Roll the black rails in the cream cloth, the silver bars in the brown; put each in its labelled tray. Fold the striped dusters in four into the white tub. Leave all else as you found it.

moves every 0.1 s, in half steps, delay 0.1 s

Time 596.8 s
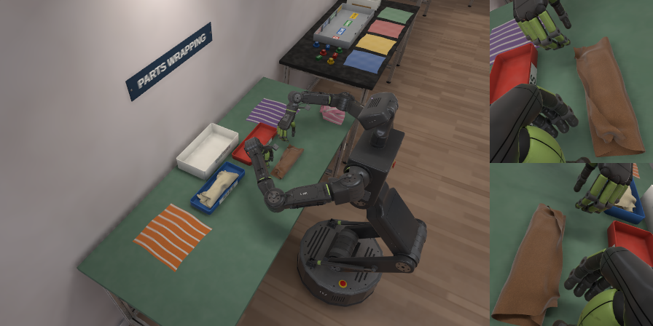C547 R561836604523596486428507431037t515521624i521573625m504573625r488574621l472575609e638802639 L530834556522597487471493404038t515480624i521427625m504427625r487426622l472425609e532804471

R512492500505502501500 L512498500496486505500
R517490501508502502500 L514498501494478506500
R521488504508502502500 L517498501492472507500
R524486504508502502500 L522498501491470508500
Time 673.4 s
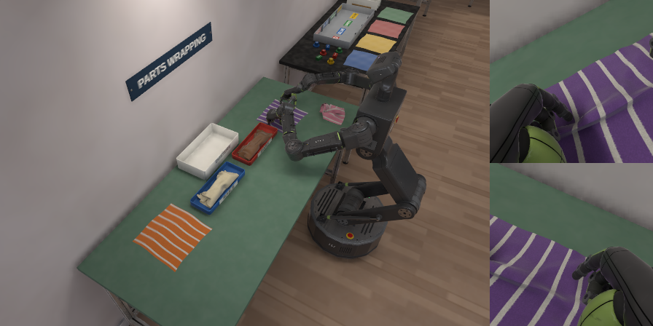C547 R564845689485596476417501556054t515500624i515594625m507544574r490541566l479539560e663811716 L544850659517596523582499443043t516491626i515410627m506456573r491460565l479461559e562813556

Lt499514496i500490497
Lt499505499i499491497
Lt499499501i499494498
L502502499t500496502
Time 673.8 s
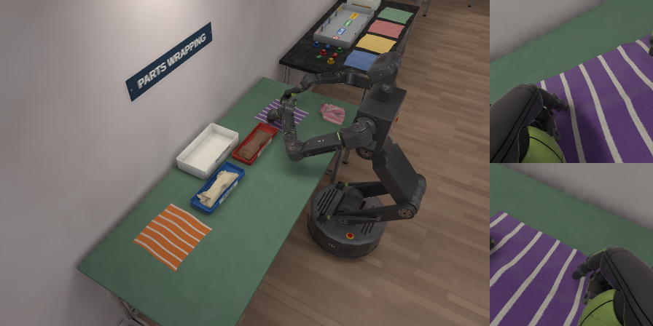C547 R564845689485596476417501556054t515500624i515594625m507544574r490541566l479539560e663811716 L544851659516596524582500443072t515513623i516395624m506456574r491460566l479461560e562813556

L502502499t500493502i500501500
Lt500486503i500510503m500500498r500500499l500499499
L502504499t500480504i500517505m500500497r500500497l501500497
Lt500480502i500518504m500500497
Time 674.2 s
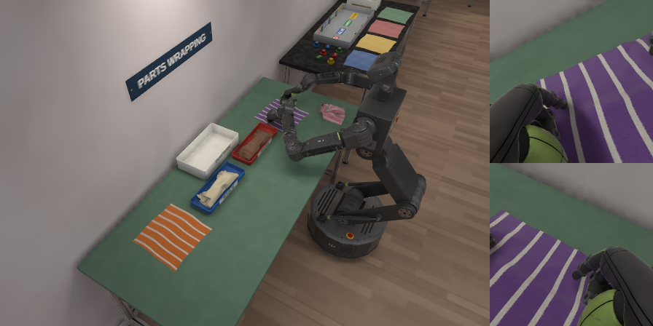C547 R564845689485596476417501556054t515500624i515594625m507544574r490541566l479539560e663811716 L544851659517596523582500443068t515508624i515395624m506456574r491460566l479461559e562813556

Lt499489501i500510502m500500497r500500497l501500497
Lt499498499i500502500m500500497r499500497l501500497
L501508497t499504499i500497500m500500497
L501508497i500495499m500500497r500499497l500499498
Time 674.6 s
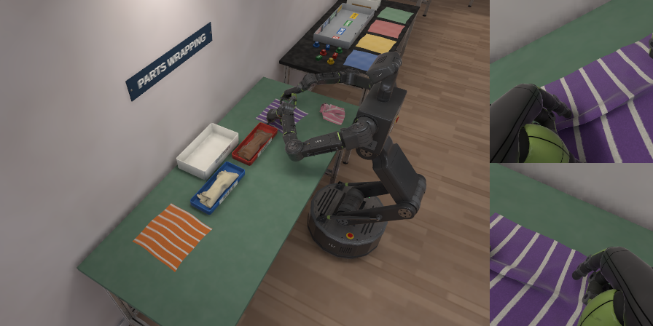C547 R565845689484596476417501556054t515500624i515594625m507544574r490541566l479539560e663811716 L544850659517596524582500443048t516495627i515408627m506456570r490460562l479461556e562813556

L502506499t499502499r500499499
Lt499502499m501500500r500499500l500499500
Lt499502499i499498500m500500502r500500502l500500502
Lm500500503
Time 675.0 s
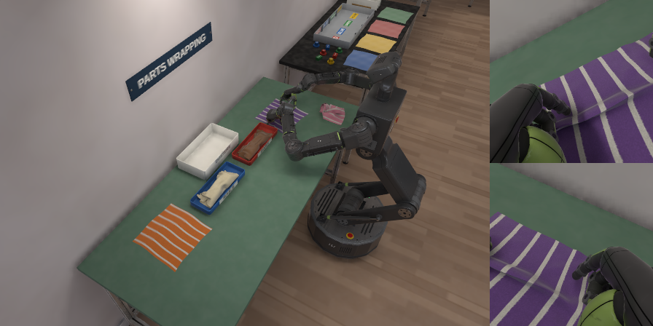C547 R564845689485596476417501556054t515500624i515594625m507544574r490541566l479539560e663811716 L544850659517596523582499443052t516497625i516404626m506456567r490459560l479460554e562813557

Lr500500502l500501502
Lm500500502r500500502l500500502
R502498499 L502502496498500501500m500500502l500500502
R505494501503500498500 L501496495493502504500r500500502
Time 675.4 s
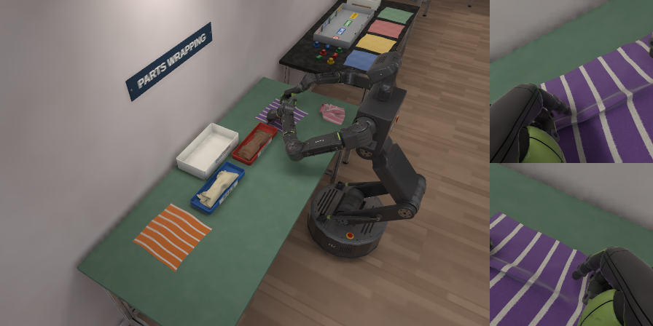C547 R564845689485596476417501556054t515500624i515594625m507544574r490541566l479539560e663811716 L544850659517596524582500443054t516498625i515402626m506456571r490459563l479460557e562813556

R508492502509498495500 L500486493488504507500
R511490503512496493500 L503474493484506512500t499504500i500499500m500500503r500501503l500501502
R513486502514496492500 L503464493482506516500t499509500i500496499r500500502l500500501
R514486503515496491500 L504464491479506515500t500509499l500500501
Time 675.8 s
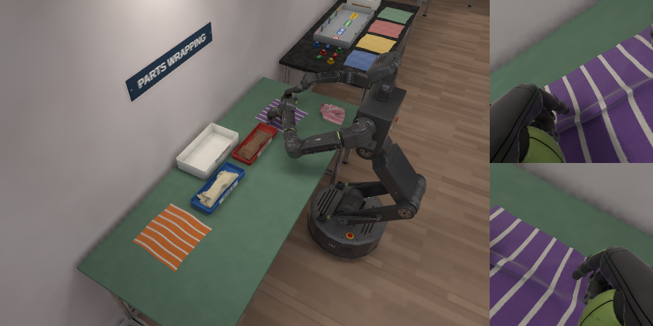C547 R566844690489598483417500555054t515500624i515594625m507544574r490541566l479539560e662809716 L544847658510599514580500440057t515501625i515401626m506456573r490460565l478461559e561810558

R513488502514496492500 L503466493481508514500
R510490501510496494500 L501474495486506511500
R507494500507498496500 L501482495491504508500t500501500
hold
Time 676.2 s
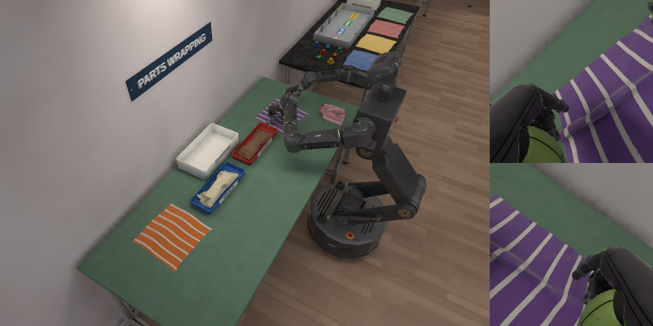C547 R569842692495599491415500553054t515500624i515594625m507544574r490541566l479539560e661807716 L544841656501600501578500437066t515508624i515398625m506456574r490460566l478460559e559804563

hold
hold
R504498502 L506502499505502501500
R507498503 L511508495511506503500
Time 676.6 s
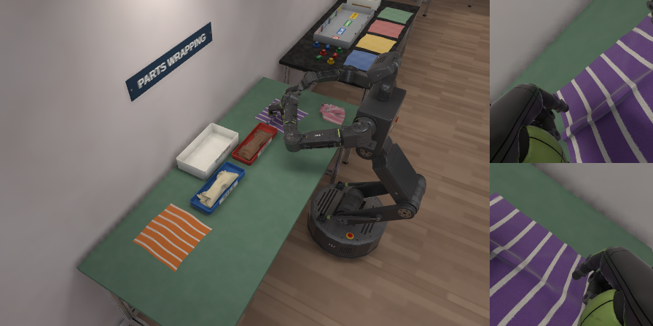C547 R569842692495600492415500553054t515500624i515594625m507544574r490541566l479539560e661806716 L544841656499600501577501436066t515509624i515398625m506456574r490460566l478460559e559804562

R510498505502500499500 L516514492515508502500
R511496507 L518518491519510505500
R510496508500498500500 L518518491522512505500
R510498508 L520518490521512504500
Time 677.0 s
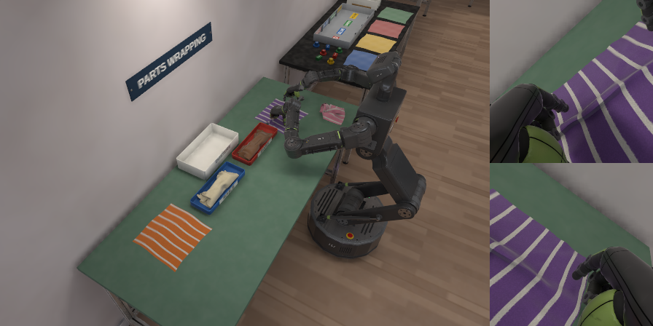C547 R571842693496600493415500552054t515500624i515594625m507544574r490541566l479539560e662806717 L547844655497599513572511432066t515509624i515398625m506456574r490460566l478460559e560808556

R509498506 L516514492516508504500
R507498503 L511508495511506503500
R504498502 L506502499507504500500
L503500498
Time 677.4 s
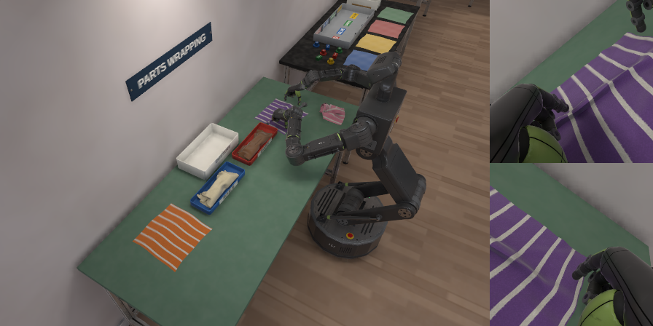C547 R572842695496600492415500552054t515500624i515594625m507544574r490541566l479539560e664806718 L550847654496597524568520429066t515509624i515398625m506456574r490460566l478460559e562813548

hold
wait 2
L500500500
hold
L502502499
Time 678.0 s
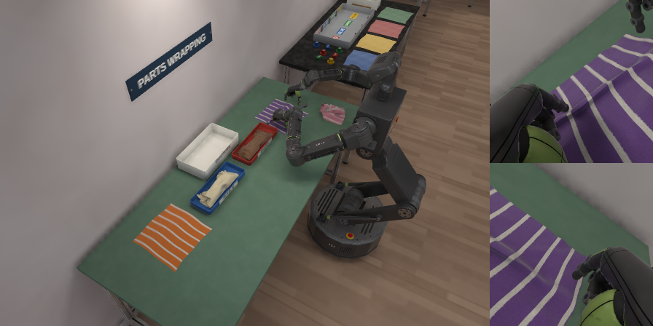C547 R572842695496600492415500552054t515500624i515594625m507544574r490541566l479539560e664806718 L550847654496597525568521429066t515509624i515398625m506456574r490460566l478460559e562813548

L502502499
hold
hold
L503500498
L509502495
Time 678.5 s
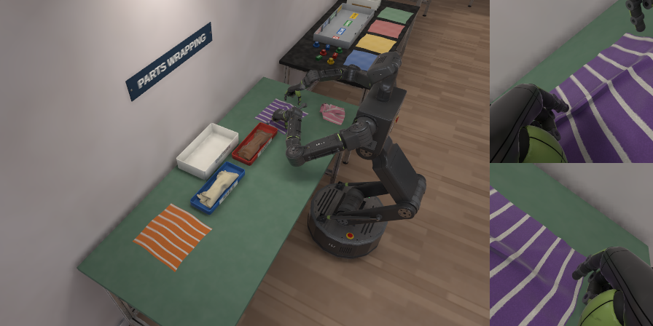C547 R572842695496600492415500552054t515500624i515594625m507544574r490541566l479539560e664806718 L550848654497597524568520429066t515509624i515398625m506456574r490460566l478460559e562814548

L515502491
L521502485
L523504484
L523504484499500503500
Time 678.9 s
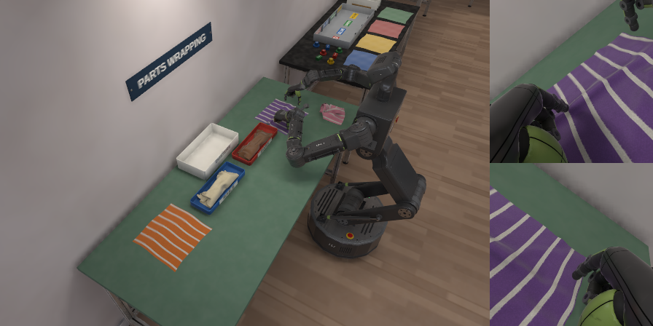C547 R572842695496600492415500552054t515500624i515594625m507544574r490541566l479539560e664806718 L553848652497597524568520429065t515508624i515398625m506456574r490460566l478460559e563814546

L525504483
L525506483
L521506485t500502499
L515506486
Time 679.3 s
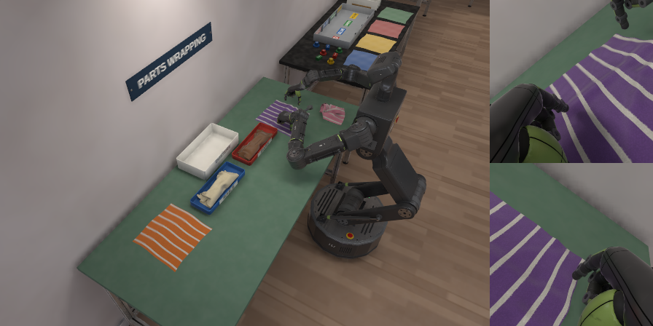C547 R572842695496600492415500552054t515500624i515594625m507544574r490541566l479539560e664806718 L558848649496597524567521429064t515507625i515398625m506456574r490460566l478460559e563815544

L511506491t500503499
Lt499504499
hold
hold
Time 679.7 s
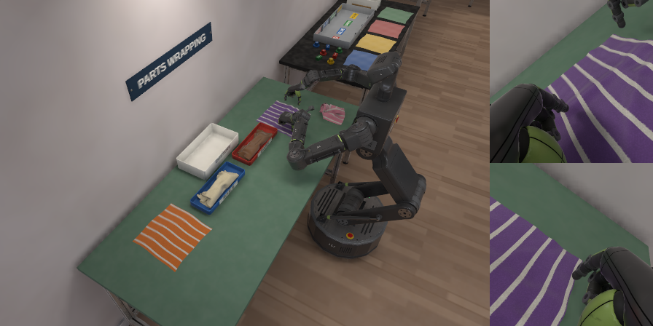C547 R572842695496600492415500552054t515500624i515594625m507544574r490541566l479539560e664806718 L559848648496597524567520429066t515508624i515398625m506456574r490460566l478460559e563815543

L503504498
L502492499
L501480502t499502499
L498472504
L493470507497498499500t500499500
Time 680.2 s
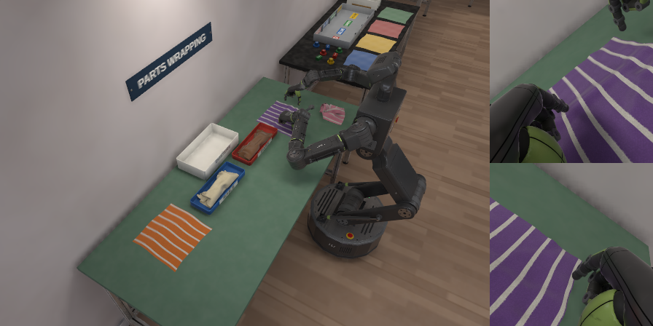C547 R572842695496600492415500552054t515500624i515594625m507544574r490541566l479539560e664806718 L559846648496597524567520429068t515510623i515398625m506456574r490460566l478460559e563815543

L483478510487494498500t500498501
L473486514479490496500
L464492515476490496500
L457492514478490495500
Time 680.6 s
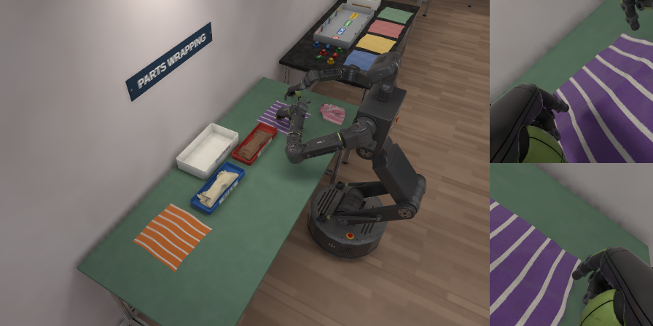C547 R572842695496600492415500552054t515500624i515594625m507544574r490541566l479539560e664806718 L554842650497599513571511431066t515509624i515398625m506456574r490460566l478460559e561811550

L462494511484492496500
L472496508489496497500
L485496502493498500500
hold
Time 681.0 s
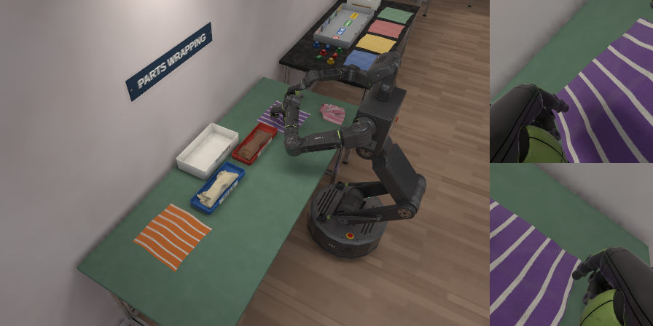C547 R572842695496600492415500552054t515500624i515594625m507544574r490541566l479539560e664806718 L547841652500600500575500434066t515508624i515398625m506456574r490460566l478460559e560806559

L502498499
hold
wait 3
Lt500501500i502499500m499499510r499500503l501501501
Lt500502499i504497499m498487533r499498527l502503515
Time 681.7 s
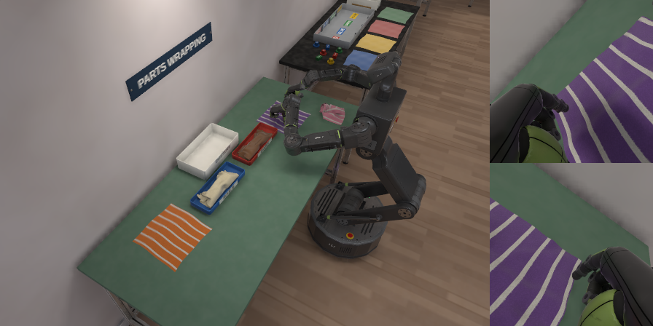C547 R572842695496600492415500552054t515500624i515594625m507544574r490541566l479539560e664806718 L547841652499600500575501434066t515508624i515398625m506456575r490460566l478461559e560806559

Lt500504499i505496499m498457548r496474551l499491538
Li504497499m499443539r494443551l495458547
Lm500450518r497437528l491439530
Lm500479502r501458506l494449507
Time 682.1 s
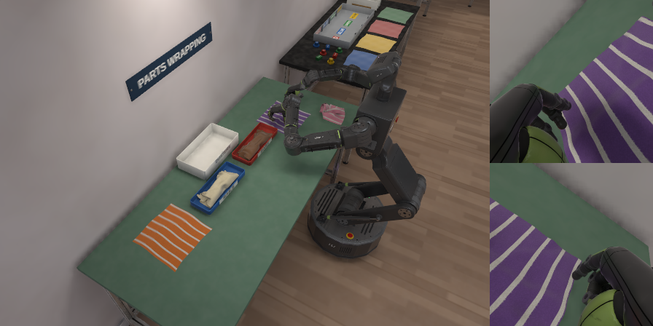C547 R572842695496600492415500552054t515500624i515594625m507544574r490541566l479539560e664806718 L547841652500600500575501434093t515512623i520398625m504410626r485423622l476440606e560806559

Lm500490499r503483498l499474495
Lr501494499l501490496
Lr500497499l500494497
Rt500498500i501502500m499500505r500499502 Ll499496498
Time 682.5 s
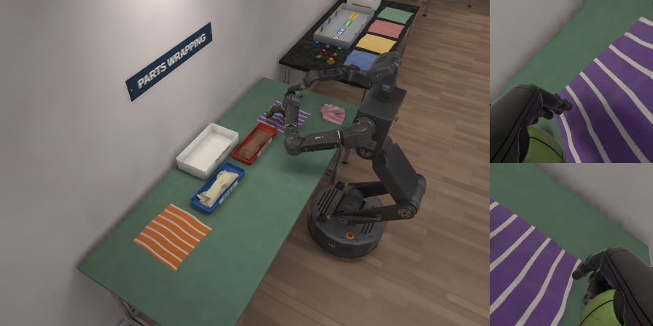C547 R572842695496600492415500552054t515500624i515594625m507544574r490541566l479539560e664806718 L547841652499600500575501434096t515512623i520399626m504394625r487394622l473399604e560806559

Rt500495500i503506500m499503523r499498516l501498506 Ll499497498
Rt500491500i505510500m498526544r498510540l500502529
Rt501490499i505509499m498549544r495548553l497528547
Ri503506499m499558527r498561539l493557539
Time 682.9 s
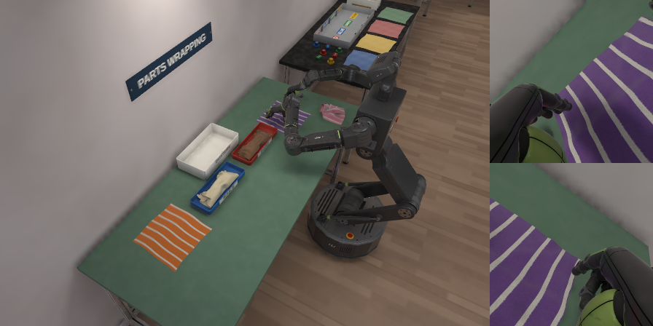C547 R572842695496600492415500552070t515493624i519602625m504555609r489542595l479536578e664806718 L547841652499600500575501434096t515512623i520399626m504394625r487393621l472398604e560806559

Rm500535508r499555515l494558516
Rm500519500r501525500
Rr500512498l499515494
Rr500505499l499509496
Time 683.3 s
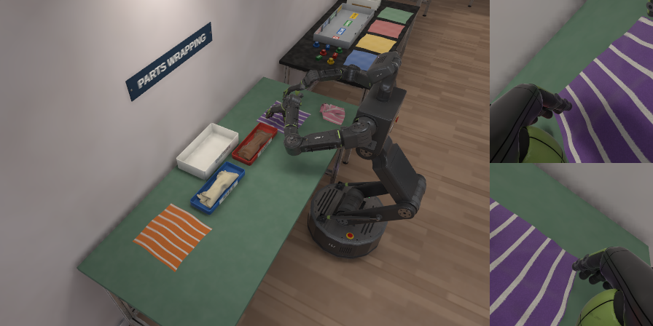C547 R572842695496600492415500552096t515488623i521606624m504603625r487603622l473597606e664806718 L547841652499600500575501434096t515512623i520399626m504394625r487393621l472399604e560806559

Rt500506501i500497501m500496500r500497500l499499501 Lt500494501i501500500m500504500r500504500l500504502
R502498496502500499500t500516501i500488501m500488500r500488500l500494503 Lt500484502i501509500m500512500r500513500l500511505
Rt499516501m500488500r500488500l500490505 L501498497t500484501m500512500l500511505
R503498493503498501500t499513500i501488500m500488500r500489500l500489503 Lt500488500i500508499m500512500r500512500l500512503
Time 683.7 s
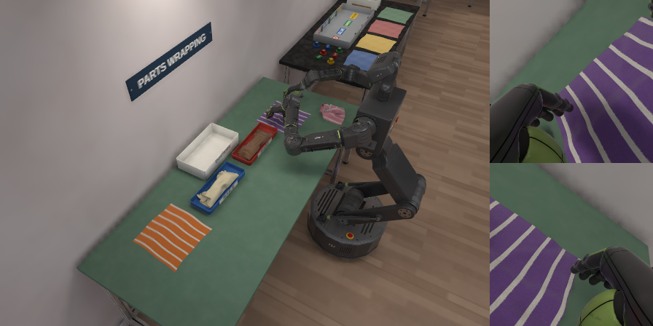C547 R572842695496600493415500552084t516498624i520597626m504598625r487598622l472596606e664806718 L547841652499600500575501434084t515502625i521405627m504401625r487402622l473407608e560806559

R502498492t500512500i501489500m500488500r500488500l500489502 Lt500490500i500508499m500512500r500512500l500512501
R502500492502498499500t500514500i500488500m500488500r500488500l500487501 L502498496t500487500i500510500m500512500r500513500l500511500
R502500492t500513500i500488500m500488500r500488500l500489500 Lt500487500i500511500m500512500r500512500l500508499
R502500492502498499500t500505500i500488500m500488500r500489500l500495500 L501500497t500490500i500512500m500512500r500512500l500503500
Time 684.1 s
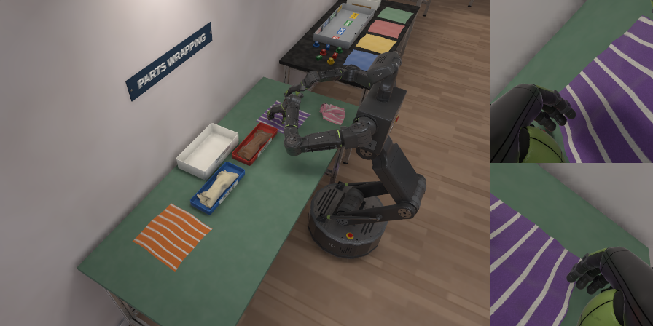C547 R572842693496600494414500551054t515514624i521583625m504583625r487583622l472581609e664806718 L547841652499600500575501434056t515487625i521416626m504416625r487417621l473422610e560806559

R502500492t500502500i500495500m500495500r500495500l500496500 L501500497t500501500i500501500m500501500r500504500l500498500
R503500493502498499500t500502500i500495500m500495500r500495500 L500500496t501495499i500503499m500502499r500505500l500501500
R503500493503498498500t500499500i500499500m500499500 L502500496t500501500i500502500m500501500r500502500
R503500493t500505499i500495499m500498499r500498500 L502500496t501493499i500507500m500504500l500502500
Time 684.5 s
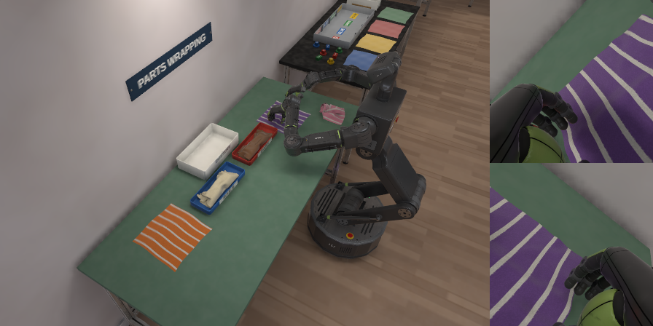C547 R573843692497600495413500550040t515519624i521575626m504574625r487575622l472576609e663806717 L546842652499600500575501434044t515481624i521422625m504422625r487425622l473423609e560807559

R503502493502500499500t500501500i500499500m500499500 L501500497t500499500i500502500m500501500e498494497
R502502496502498499500t501508499i500496500m500498500 L501502497t500496500i500501500m500501500
R501502495502498499500t500500501i500501500m500500501 Lt500491498i500504499m500503499
R502502496502498499500t500499500i500501500 L502500499t499500500i500501500m499500500
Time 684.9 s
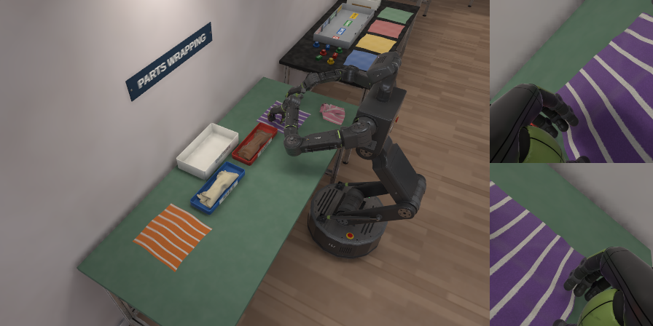C547 R573843691498600497413500549034t515523624i521571625m504572625r487574622l472575609e663806717 L547843651500600500575501434037t515478624i521426625m504425625r487426622l472424609e560806558

R502504496m500501500 L502502499t500503500m500502500
R502504496502498499500
R501504495 L502502499
R502504496502500499500e496492500 L501502497
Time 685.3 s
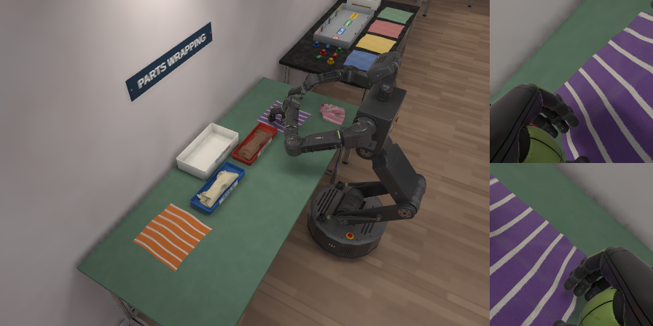C547 R573845691499600498412500547037t515521624i521573625m504573625r487574622l472575609e662807717 L547843651499600500575501434036t515478624i521427625m504427625r487426622l472424609e560806558

R502504496503500498500e496492500 L501504497
R501502497e497500499 L502504499
R501506497502498499500 L502504499
R502508499 L503504498499500498500
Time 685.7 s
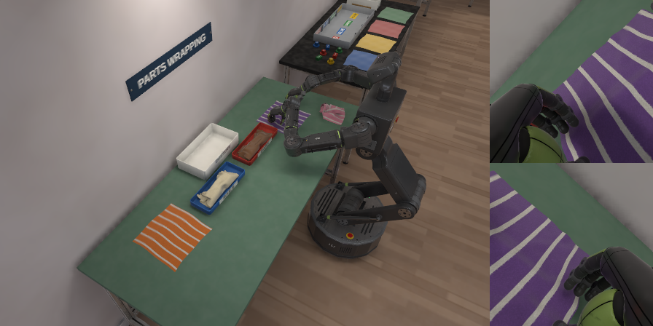C547 R573846690500600500412500547037t515520624i521573625m504573625r487574622l472575609e661806717 L546844651499600500575501434036t515479624i521427625m504427625r487426622l472424609e560807558

R502508499 L502506499
R502512499 L502512499
R502516499 L502518499
R502516499 L502516499
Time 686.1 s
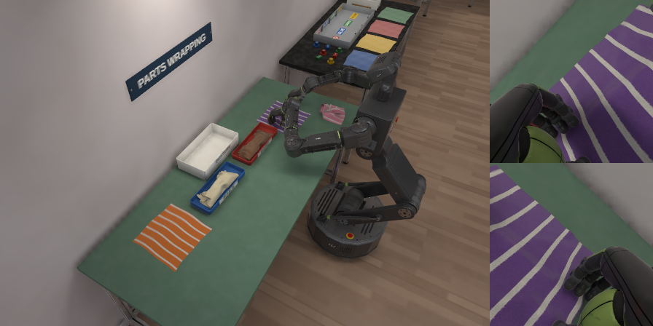C547 R573849690501600500412501547037t515520624i521573625m504573625r487574622l472575609e662808716 L547848651500600500575500434036t515479624i521427625m504427625r487426622l472424609e560809558

R502512499 L502510499
L502504499
R502500499
hold
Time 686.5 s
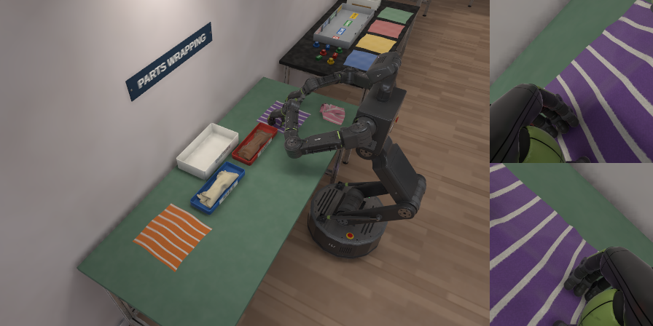C547 R573851690500600500412500547037t515520624i521573625m504573625r487574622l472575609e662809716 L547849651500600500575500434036t515479624i521427625m504427625r487426622l472424609e560809558

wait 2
R500500500 L502500499
R502502499 L502504499
R501504497 L502506499
R502506499 L501506497
R502508499 L501508497
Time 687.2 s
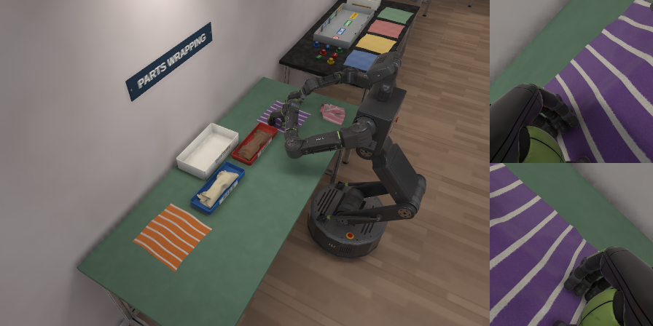C547 R573852690500600500412500547037t515520624i521573625m504573625r487574622l472575609e662809716 L547850651500600500575500434036t515479624i521427625m504427625r487426622l472424609e561810558

hold
L502508499t500501501
Lm500500501
L501510497
Rt500501501
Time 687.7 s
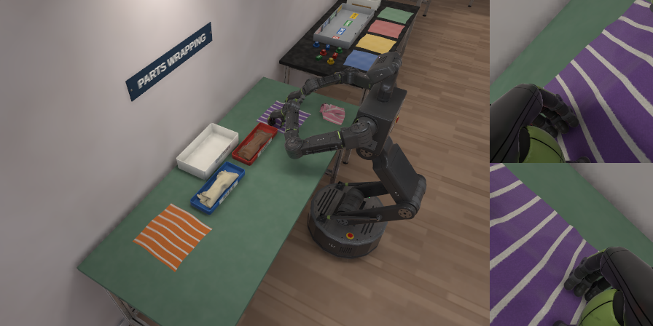C547 R573852690500600500412500547037t515520624i521573625m504573625r487574622l472575609e662809716 L547850651500600500575500434036t515479624i521427625m504428625r487426622l472424609e561810558

R502506499502498499500
L502510496500500500500m500499500
R502508499 Li499499501
hold
R502508499499500498500 Lt499502500i500499500
